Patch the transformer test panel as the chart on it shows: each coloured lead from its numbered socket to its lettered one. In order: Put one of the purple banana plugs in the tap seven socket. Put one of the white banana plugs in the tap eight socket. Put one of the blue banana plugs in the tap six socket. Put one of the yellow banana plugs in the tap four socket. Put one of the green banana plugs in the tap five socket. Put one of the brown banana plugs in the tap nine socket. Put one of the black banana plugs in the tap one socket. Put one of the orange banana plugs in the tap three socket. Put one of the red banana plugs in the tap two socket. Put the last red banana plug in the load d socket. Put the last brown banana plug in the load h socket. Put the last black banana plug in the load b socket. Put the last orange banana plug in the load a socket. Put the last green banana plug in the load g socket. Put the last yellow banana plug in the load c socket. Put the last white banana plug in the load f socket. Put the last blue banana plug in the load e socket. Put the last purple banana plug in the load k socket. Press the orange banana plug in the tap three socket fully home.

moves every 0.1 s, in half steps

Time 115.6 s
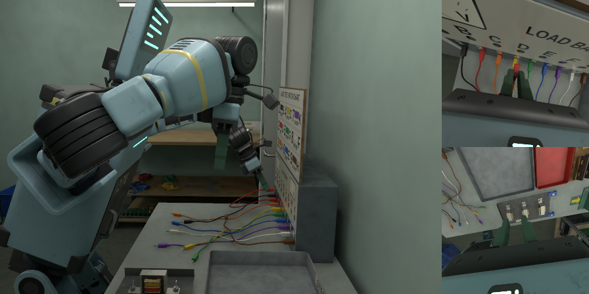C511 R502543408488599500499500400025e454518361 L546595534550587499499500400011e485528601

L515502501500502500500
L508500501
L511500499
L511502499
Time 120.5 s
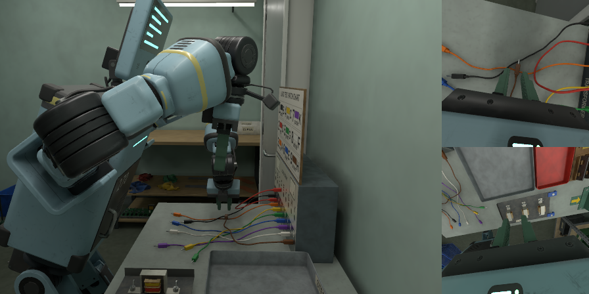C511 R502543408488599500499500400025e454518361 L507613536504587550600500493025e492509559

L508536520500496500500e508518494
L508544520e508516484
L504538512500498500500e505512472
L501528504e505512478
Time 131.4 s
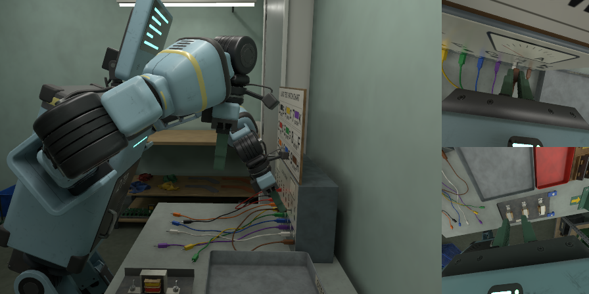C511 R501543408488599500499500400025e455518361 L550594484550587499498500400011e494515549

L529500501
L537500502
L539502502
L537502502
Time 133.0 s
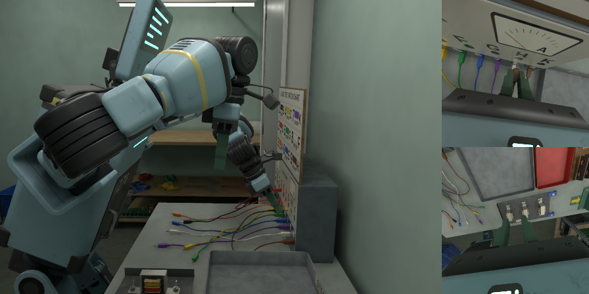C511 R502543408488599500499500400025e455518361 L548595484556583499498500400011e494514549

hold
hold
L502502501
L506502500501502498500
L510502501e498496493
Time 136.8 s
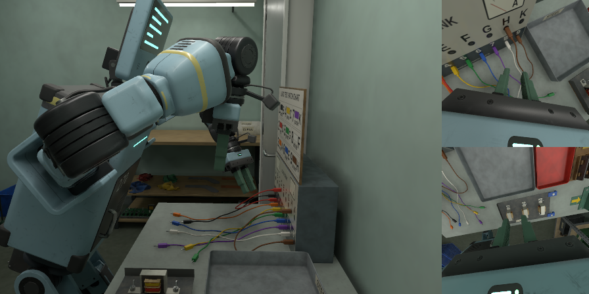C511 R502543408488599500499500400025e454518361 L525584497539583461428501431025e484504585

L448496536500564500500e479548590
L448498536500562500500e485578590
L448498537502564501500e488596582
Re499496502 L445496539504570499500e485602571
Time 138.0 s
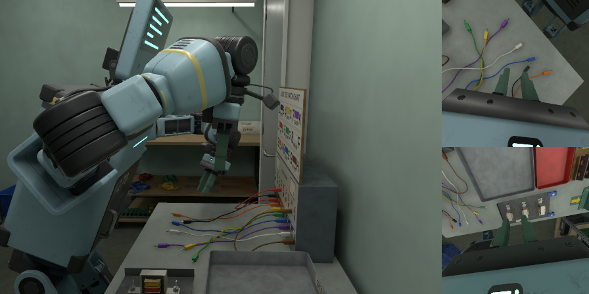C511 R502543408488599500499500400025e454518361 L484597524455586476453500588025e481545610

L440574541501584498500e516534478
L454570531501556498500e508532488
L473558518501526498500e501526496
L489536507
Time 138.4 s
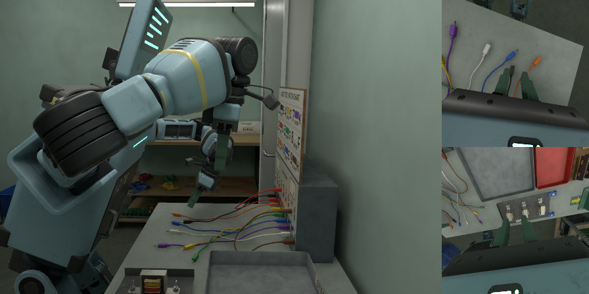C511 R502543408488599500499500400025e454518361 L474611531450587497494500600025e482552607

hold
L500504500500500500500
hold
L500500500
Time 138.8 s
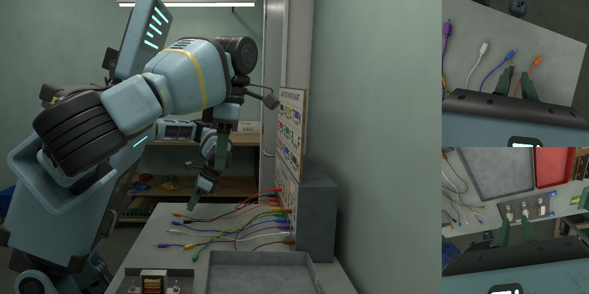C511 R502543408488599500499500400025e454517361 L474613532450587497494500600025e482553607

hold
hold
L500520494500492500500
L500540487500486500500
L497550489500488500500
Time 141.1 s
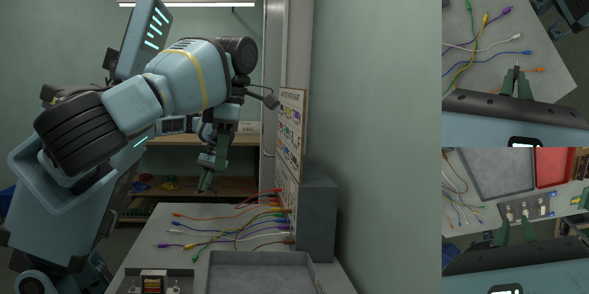C511 R502543408488599500499500400025e454518361 L487595536468587462423500564011e466544624

L560444528500404500500e434478541
L564450530500404500500e440482535
L565460532497404501500e453488522
L571472534498404499500e463490517
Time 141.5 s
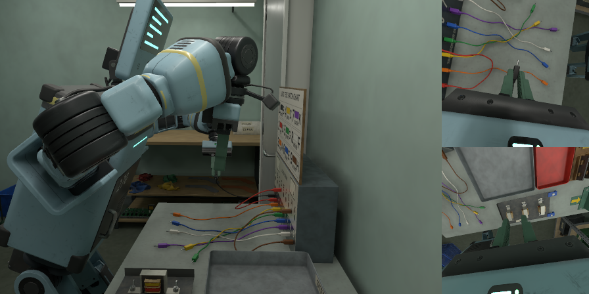C511 R502543408488599500499500400025e454518361 L500585542501587450400500498011e453540631

L575486535500404500500e477490511
L579496536500404500500e498492499
L580500537498404499500e510492495
L582502540498402499500
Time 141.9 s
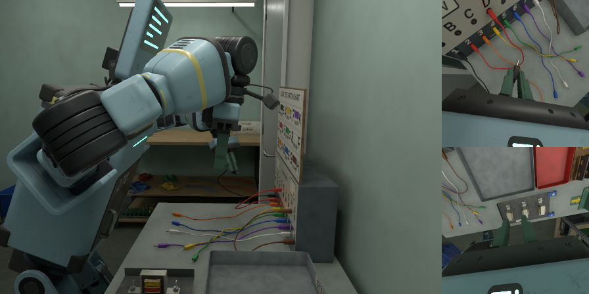C511 R502543408488599500499500400025e454517361 L517583550534586463425500433011e451539632

L582502540498402499500
L582506538499404502500
L584516534500410500500e568492459
L575542521500440500500e559502463
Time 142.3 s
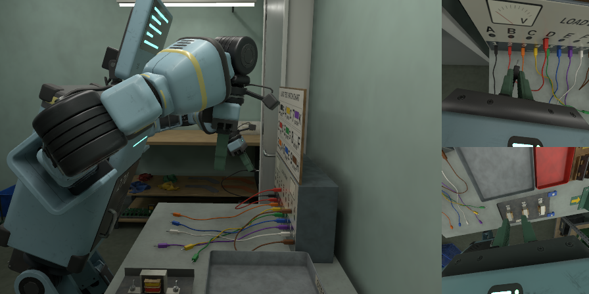C511 R502543408488599500499500400025e454517361 L535584558550586493486500401011e463537625

L564564511500472500500e543520472
L551552504e530518478
L538524500
L521504499
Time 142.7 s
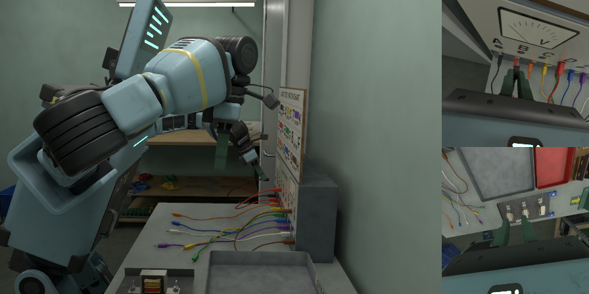C511 R502542408488599500499500400025e454517361 L546593559551586499498500400011e470540620

hold
hold
hold
hold
L503506497
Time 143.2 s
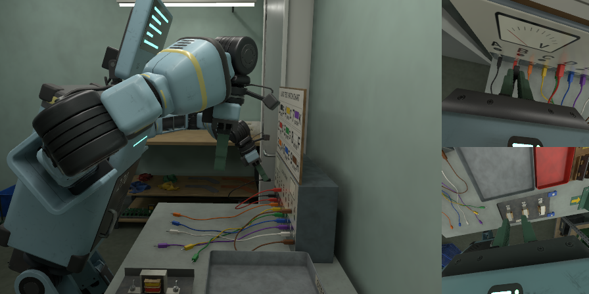C511 R502543408488599500499500400025e454517361 L547594559551586499498500400011e471540620

L506510496
L508508496
L509502499498500499500
L508500501
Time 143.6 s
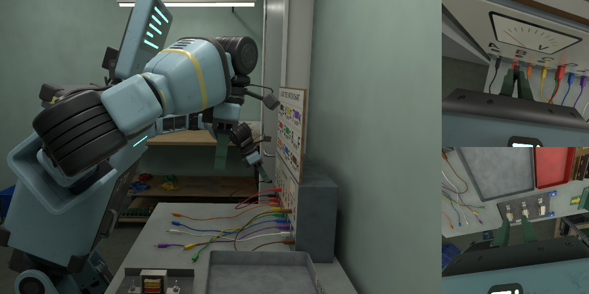C511 R502543408488599500499500400025e454517361 L549595558551586499498500400011e472541619

L510500501
L511500499
L511500499
L506500500
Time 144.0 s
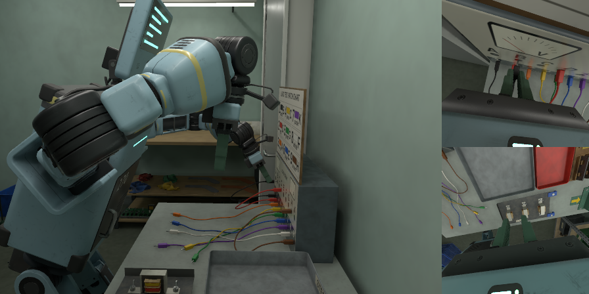C511 R502543408488599500499500400025e454517361 L551595558551586498498500400011e473541618

hold
hold
L511498499
L519500500
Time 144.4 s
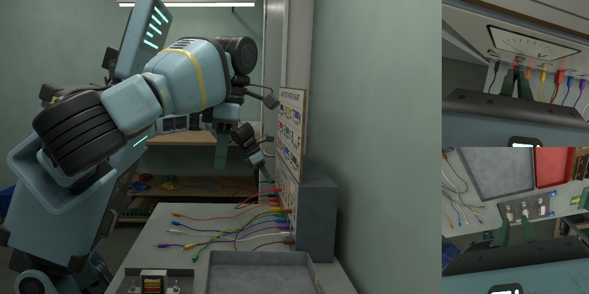C511 R502543408488599500499500400025e454517361 L551595558551586498498499400011e473541618

L525500500
L525500500
L521500501
L515500501
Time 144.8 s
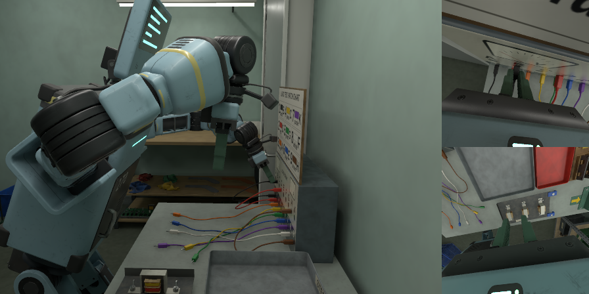C511 R501543408488599500499500400025e454517361 L554595558549587498498500400011e475541616

L504500501
L493500502
L491500501
hold
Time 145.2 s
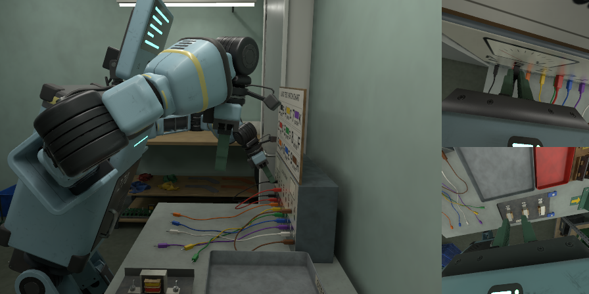C511 R502543408488599500499500400025e454517361 L554595558551586498498500400011e474541617

hold
L502500501501500496500
L508500501500500494500e503496497
L513498500501500504500
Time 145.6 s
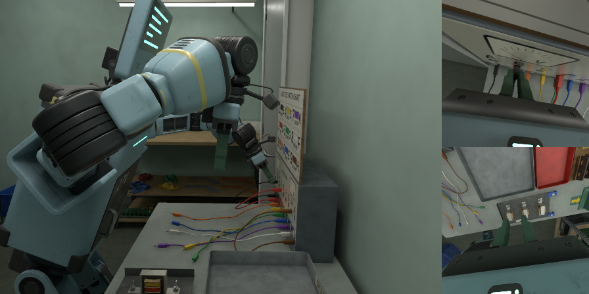C511 R502543408488599500499500400025e454517361 L554595558553585498498500400011e474541617

L516498501500500513500
L520500502500500500500
L523502501501500484500
L523500501501498492500
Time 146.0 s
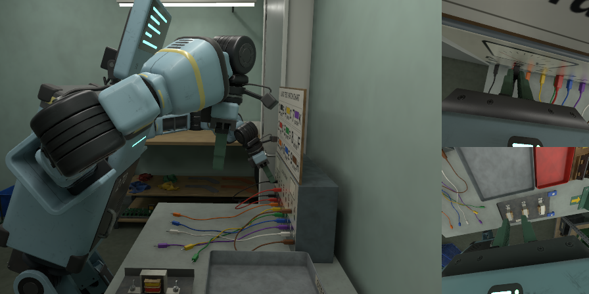C511 R501542408488599500499500400025e454517361 L554595558550586499497500400011e475541616

L523498501500498506500
L523500501499500502500
L521500501499500491500
L510500501
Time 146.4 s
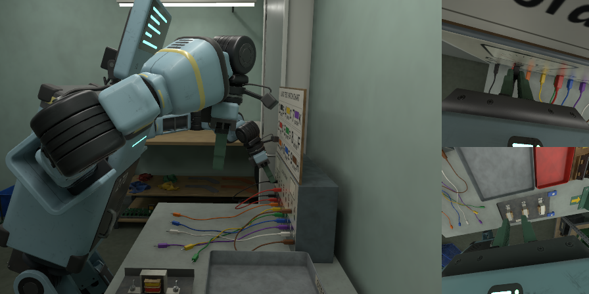C511 R501542408488599500499500400025e454517361 L554595558547588499498500400011e475540615

L499500502499500491500
L497500501
hold
L500498500
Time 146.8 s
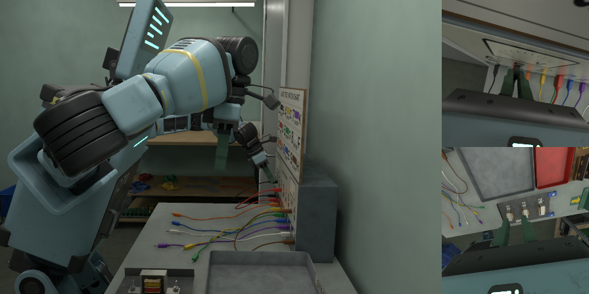C511 R502543408488599500499500400025e454517361 L554595558550587498497500400011e474541617

hold
L500498500501500498511
hold
hold
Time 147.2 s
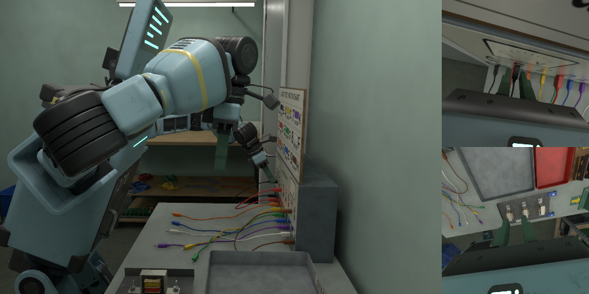C511 R502543408488599500499500400025e454517361 L554595558550586498497500400022e474541617

hold
L497498501
L485484501
L470468501500500500503e483478513
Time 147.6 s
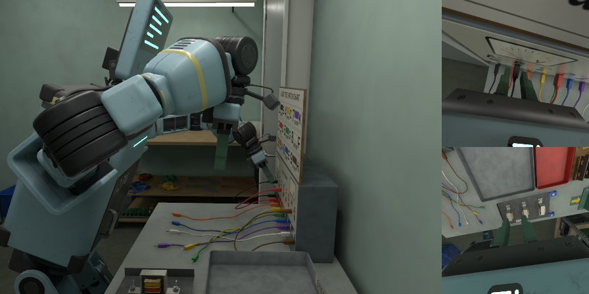C511 R502543408488599500499500400025e454517361 L552594558551586498497500400022e473540617

L456456500500506500500
L444454496500518500500
L429470493500548500500
L418484488502576501500
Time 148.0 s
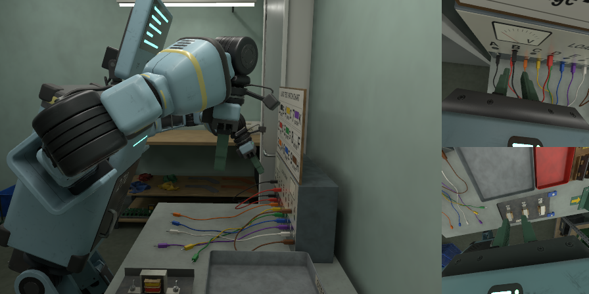C511 R502543408488599500499500400025e454517361 L540585558550586490481500402025e465537624

L414494486502590501500
L416496485500592500500
L418498486500590500500
L419498484500590500500
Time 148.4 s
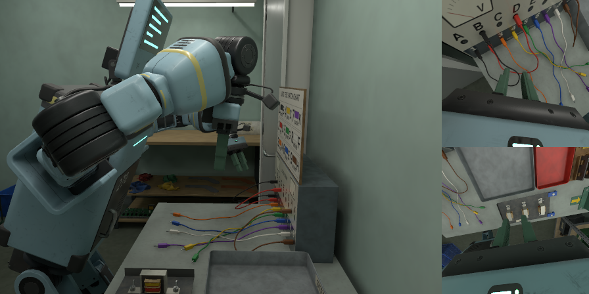C511 R502543408488599500499500400025e454517361 L522584555533586462425500434025e451540632

L417500483500592500500e475502511
L413502484502598501500e490500505
L410506485502602501500e504504499
L411518483499604502500e522506490
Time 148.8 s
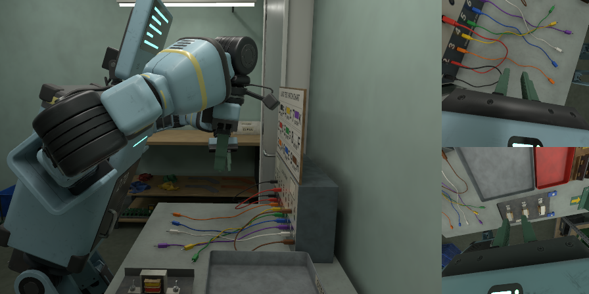C511 R502543408488599500499500400025e454518361 L504584552501587450400501499025e448541634

L413530484499604502500e532508487
L416540485502604501500e544510481
L418546486502604501500e556514472
L419548484500604500500e559514467
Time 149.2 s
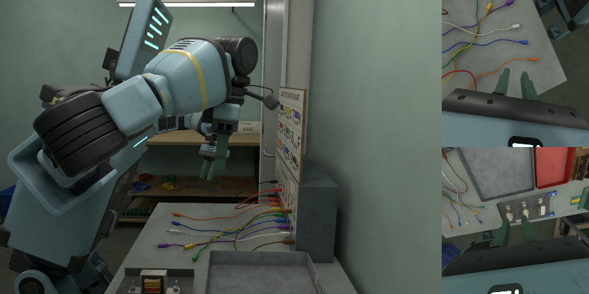C511 R502543408488599500499500400025e454518361 L486592549465586464428500569025e457543630

L421548484500604500500e563516462
L418548486500604500500e568518455
L427550486501600498500e571522445
L439558488501596498500e571526439
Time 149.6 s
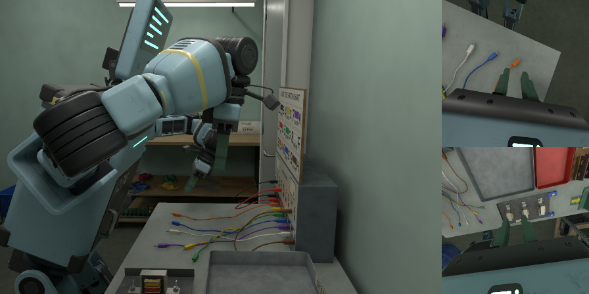C511 R502543408488599500499500400025e454518361 L469603546450587498495500600025e471547620

L456558492498586499500
L474548496498564499500
L488532498500538500500
L496514499500516500500
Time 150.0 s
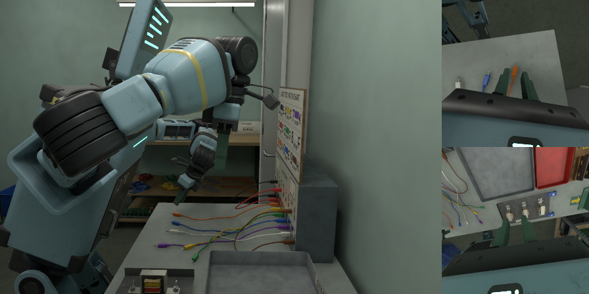C511 R502543408488599500499500400025e454517361 L462613544455587521543500590025e481553609

L500504500
hold
hold
hold
L497520501
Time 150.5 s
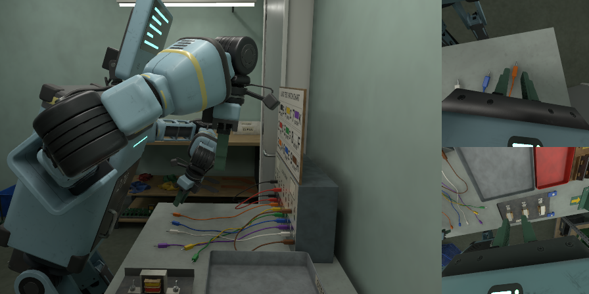C511 R502543408488599500499500400025e454518361 L462614544455587522545500590025e481553609

L497540503
L497548503
L496544501
L497532501
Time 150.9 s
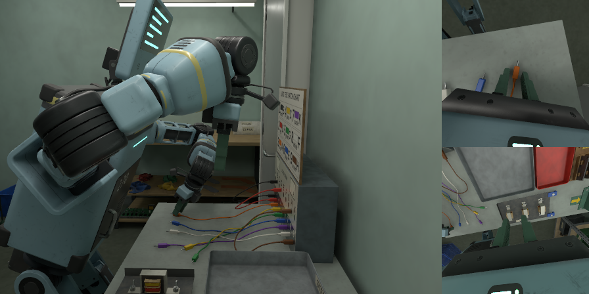C511 R502543408488599500499500400025e454518361 L461624545455586522544500590025e480558608

L500518500
L500508500
hold
hold
L500500500501500498475
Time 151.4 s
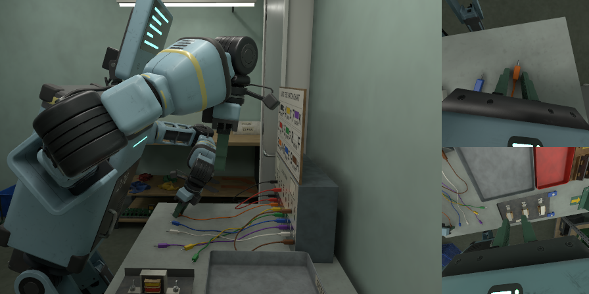C511 R502543408488599500499500400025e454518361 L461625545455587522545500590025e480560608

L500502500
L500502500500500500500
hold
hold
hold
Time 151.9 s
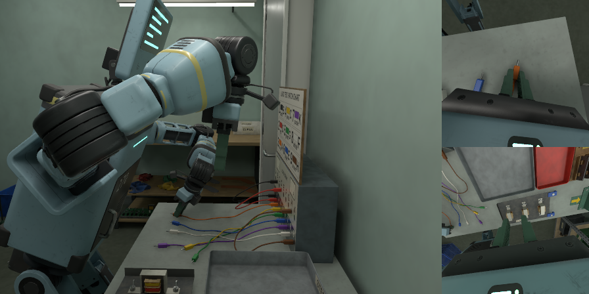C511 R502543408488599500499500400025e454518361 L461625545455587522545500590011e480560608

L502480501500496500500
L508458503500488500500e496470513
L524442510500464500500e475458536
L541436516499438502500e452458556
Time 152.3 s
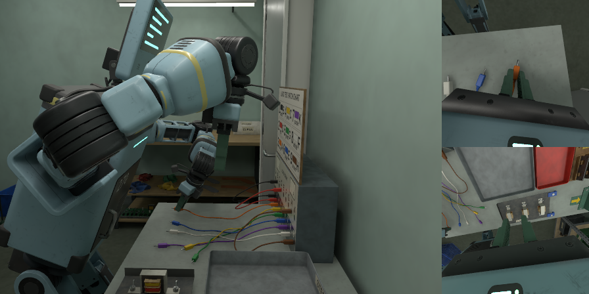C511 R502543408488599500499500400025e454518361 L464618546453587517533500594011e478555612

L554438520499418502500e434464567
L560444522501408503500e428470565
L562446523502404501500e426474558
L562446523500404500500e427478548
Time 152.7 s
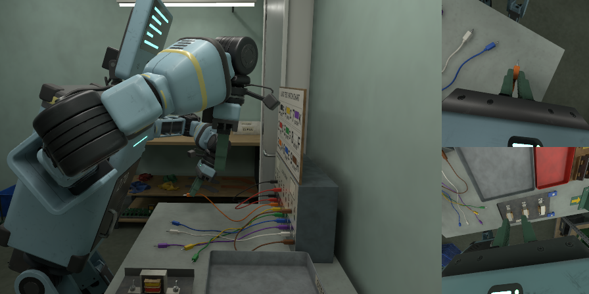C511 R502543408488599500499500400025e454517361 L476605550452587484469500595011e463548625

L562446523500404500500e427478543
L562446523500404500500e429482538
L564444523500404500500e436484529
L564448523499404502500e439486526
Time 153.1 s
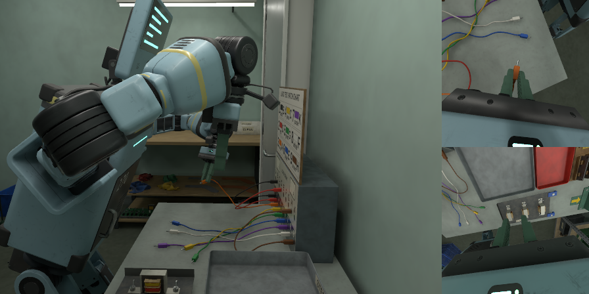C511 R502543408488599500499500400025e454517361 L489593555475587457414500551011e449544634

L566452522500404500500
L566460522500404500500
L570472523498404499500
L575484527498402499500
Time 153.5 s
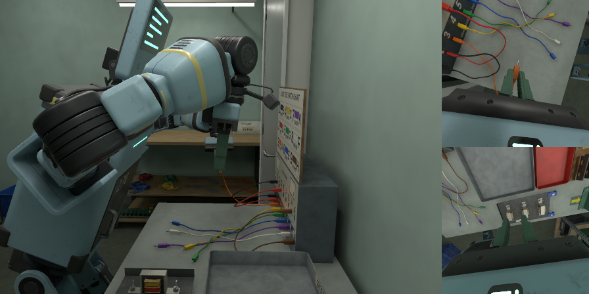C511 R502543408488599500499500400025e454518361 L504585560509586451402500482011e440542637

L577494528500404500500
L578500526500408500500
L578502526498408499500e528488492
L577502528498406499500
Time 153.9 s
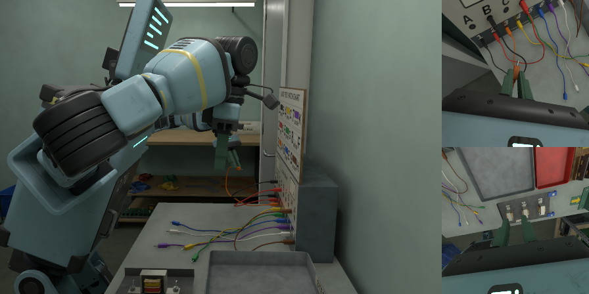C511 R502543408488599500499500400025e454517361 L521584566539586468436500423011e442541636

L582504527498406499500
L582514527499408502500
L578536519500432500500
L569560508500466500500e559510469
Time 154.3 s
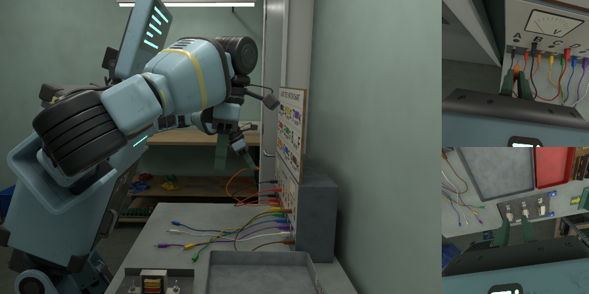C511 R502543408488599500499500400025e454517361 L538587571551586496492500400011e457540629

L554556503500488500500
L542528501
L523510499
hold
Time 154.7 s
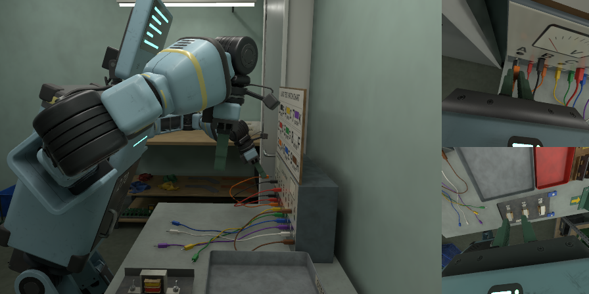C511 R502543408488599500499500400025e454517361 L547595571551586499498500400011e463542625

hold
hold
hold
L504500501
L506502502
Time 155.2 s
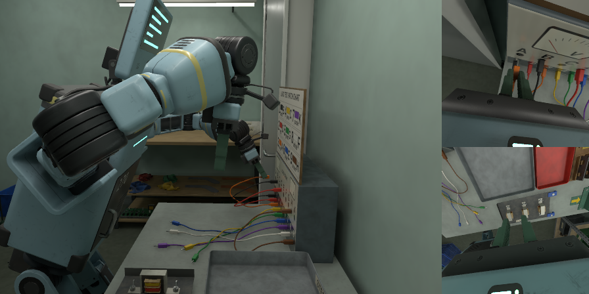C511 R502543408488599500499500400025e454517361 L548595571551586499498500400011e464542625

L508502501
L511500499
L513500500
L511500499
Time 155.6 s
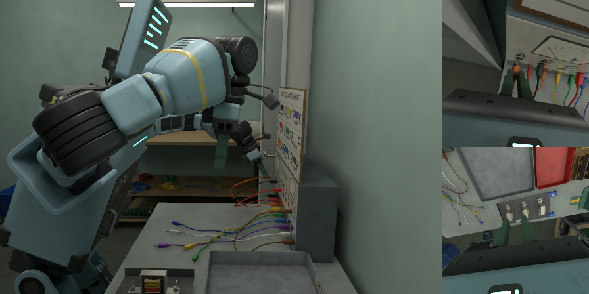C511 R502543408488599500499500400025e454517361 L550595571551586499498500400011e465542624

hold
L503500499
hold
hold
L508500501
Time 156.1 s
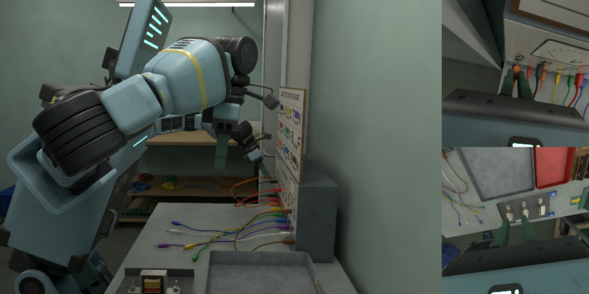C511 R502543408488599500499500400025e454517361 L550595571551586499498500400011e465542624

L518500502
L527500501
L535500501
L537502502
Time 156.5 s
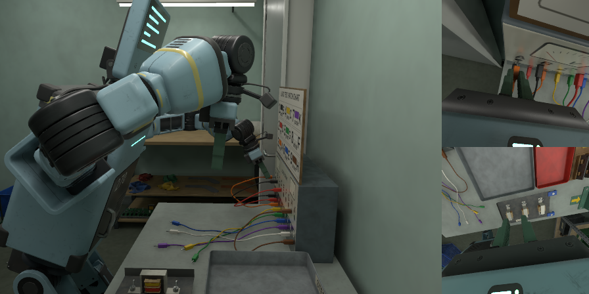C511 R500542408488599500499500400025e454517361 L551595571548588499498500400011e467542623

L535502503
L522502503
L512500502
L510500501
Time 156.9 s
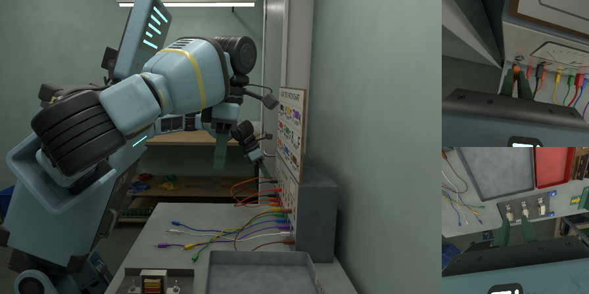C511 R502543408488599500499500400025e454517361 L551595571549587499498500400011e466542623

hold
hold
L519500500501500492500
L523500501499500489500
